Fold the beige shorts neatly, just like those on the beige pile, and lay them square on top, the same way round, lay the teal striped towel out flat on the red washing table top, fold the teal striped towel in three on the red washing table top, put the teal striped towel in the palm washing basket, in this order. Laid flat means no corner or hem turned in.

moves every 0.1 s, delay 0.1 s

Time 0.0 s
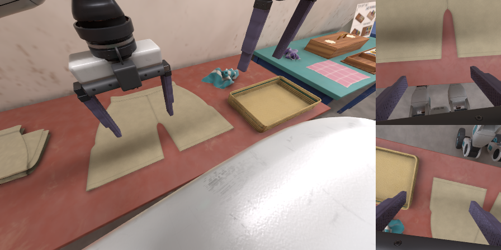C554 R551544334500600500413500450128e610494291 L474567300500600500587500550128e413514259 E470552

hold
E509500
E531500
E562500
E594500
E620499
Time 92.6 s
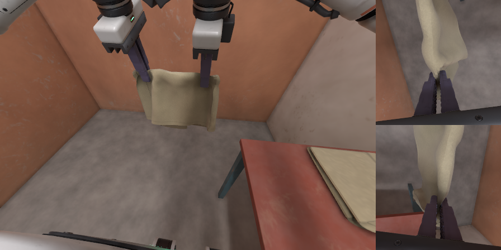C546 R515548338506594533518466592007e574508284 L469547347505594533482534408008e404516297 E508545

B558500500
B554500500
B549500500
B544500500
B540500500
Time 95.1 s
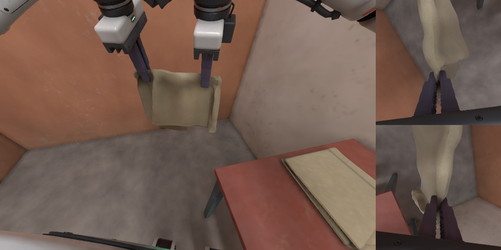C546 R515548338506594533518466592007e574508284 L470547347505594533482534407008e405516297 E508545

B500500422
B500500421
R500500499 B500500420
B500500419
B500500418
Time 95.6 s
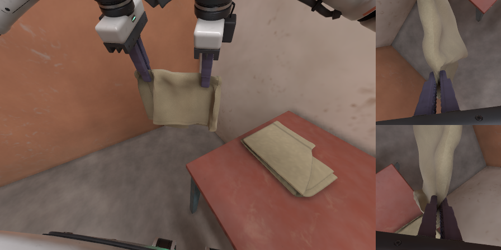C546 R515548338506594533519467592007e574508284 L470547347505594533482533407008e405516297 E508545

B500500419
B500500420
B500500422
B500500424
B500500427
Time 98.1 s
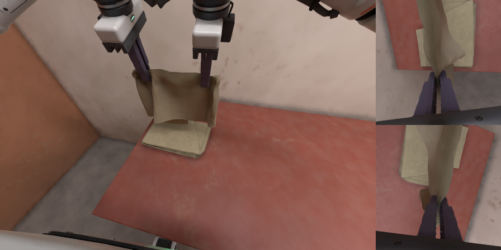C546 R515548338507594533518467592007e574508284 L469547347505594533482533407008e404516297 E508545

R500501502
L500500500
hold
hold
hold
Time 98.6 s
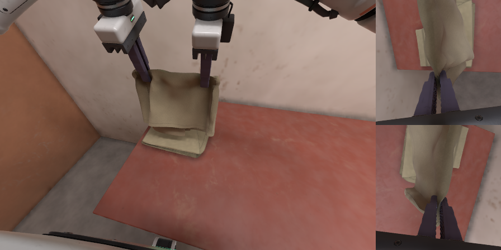C546 R515548338507594533518466592007e574508284 L469547347505594533482534408008e404517297 E508545

hold
hold
hold
hold
hold
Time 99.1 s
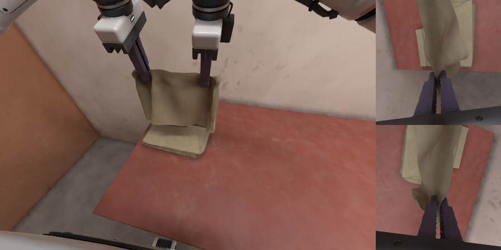C546 R515548338507594533518466592007e574508284 L469547347505594533482534408008e404517297 E508545

hold
hold
hold
hold
hold
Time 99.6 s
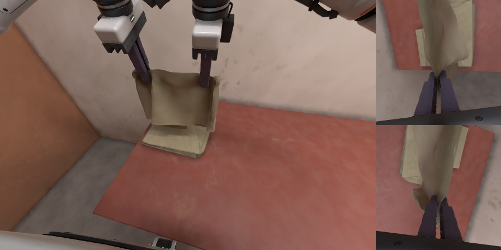C546 R515548338507594533518466592007e573508284 L469547347505594533482534408008e404516297 E508545

hold
hold
hold
hold
hold
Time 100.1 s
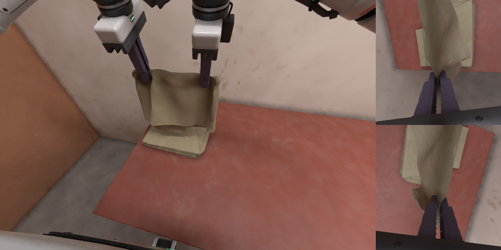C546 R515548338507594533518466592007e574508284 L469547347505594533482534408008e404516297 E508545

hold
hold
hold
hold
hold
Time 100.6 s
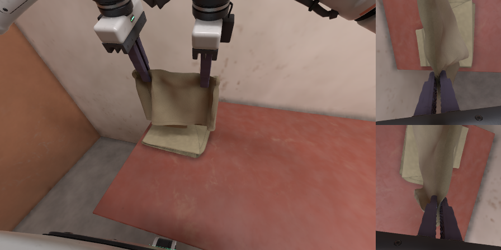C546 R515548338507594533518466592007e573508284 L469547347505594533482534408008e404516297 E508545

hold
hold
hold
hold
hold
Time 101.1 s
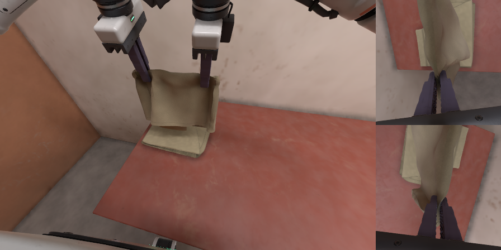C546 R515548338507594533518466592007e574508284 L469547347505594533482534408008e404516297 E508545

hold
hold
hold
hold
hold
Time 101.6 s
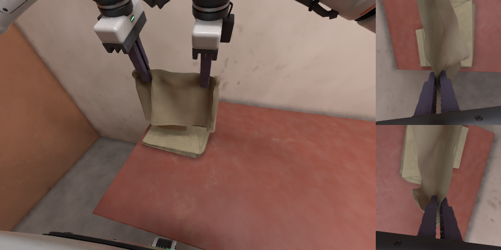C546 R515548338507594533518466592007e574508284 L469547347505594533482534408008e404516297 E508545

hold
hold
hold
hold
hold
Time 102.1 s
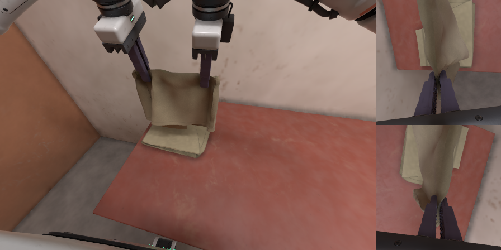C546 R515548338507594533518466592007e573508284 L469547347505594533482534408008e404516297 E508545

hold
hold
hold
hold
hold
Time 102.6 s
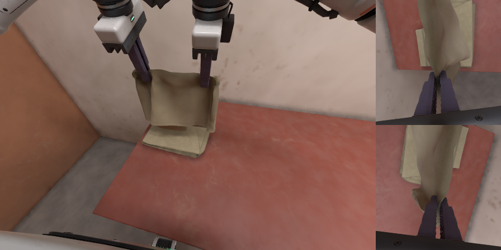C546 R515548338507594533518466592007e574508284 L469547347505594533482534408008e404516297 E508545

hold
hold
hold
hold
hold
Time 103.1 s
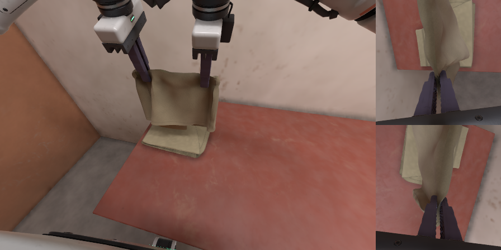C546 R515548338507594533518466592007e573508284 L469547347505594533482534408008e404516297 E508545

hold
hold
R500500506502500500500 L500500506502501500500
R501499513503501499500 L500499514503501499500
R501499520505501499500 L501500522505501499500
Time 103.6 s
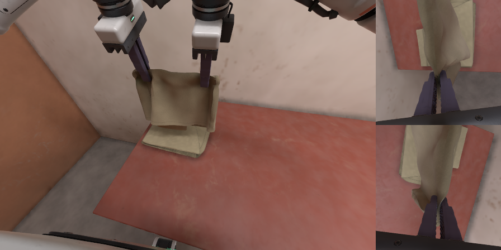C546 R515548340507594534518465592007e573508284 L470547348506594534482535408008e404517297 E508545

R501499526507501499500 L502500528507501499500
R502500528507501499500 L502500531507501498500
R502500528507501498500 L502499531507502498500
R502499528508501498500 L503500530508502498500
R503499528508501499500 L504500530508502498500
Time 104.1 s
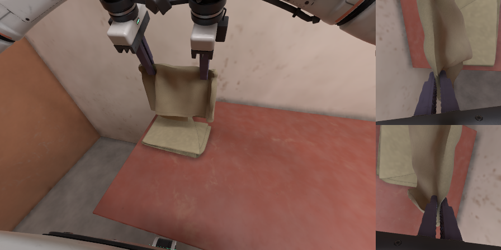C546 R516548353510589544519455587007e569508285 L470547363509589544481545413008e406519299 E508545

R504499529508502499500 L504500530508502498500
R504500529508501498500 L504500531508501498500e503502502
R504500529507501499500 L504500530507501499500
R505501529506501499500 L505500529507501499500
R506502529506500499500 L506502529506500499500
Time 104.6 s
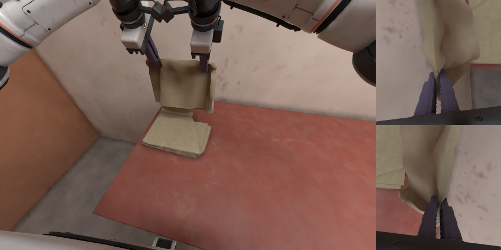C546 R518548369514582555520443580007e565510286 L473548380513583555480556420008e409521301 E508545

R506502528505500499500 L506502529505500499500
R507502528505500499500 L507501529505500499500
R507502529505500499500 L507502528505500498500
R507503529505500499500 L507503528505500499500
R507504528505500499500 L507503528506500499500
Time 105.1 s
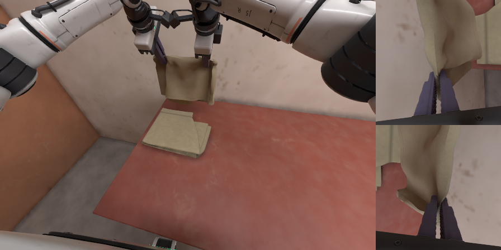C546 R521549386515577562519436575007e558514288 L477550397515577561482563425008e417524304 E508545

R507506528506500499500 L507505528507500498500
R507508526508500498500 L507508525507500498500
R504516515507500498500 L504515514507500499500e497509501
R501523502505500499500 L501523502506500499500
R498525494504500500500 L498525494504500499500
